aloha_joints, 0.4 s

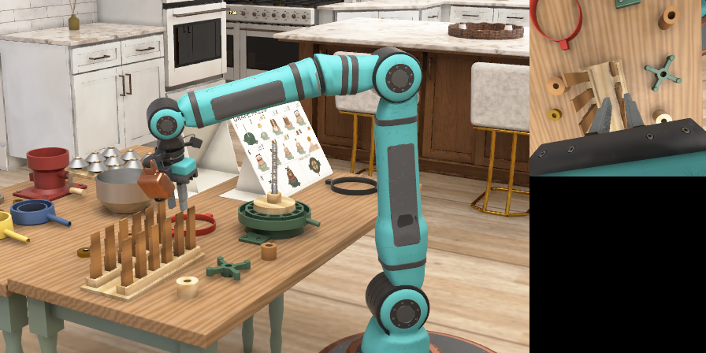R joints -30 -1 105 -8 82 -51, 558 253 162, -2 -18 -98, -99 12 0, 23. Camera -358 1987 798, 35 -89 -28, -93 -37 0
[-0.528, -0.016, 1.835, -0.147, 1.430, -0.891, 0.21]

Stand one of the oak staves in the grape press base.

[-0.525, -0.010, 1.869, -0.140, 1.390, -0.891, 0.21]
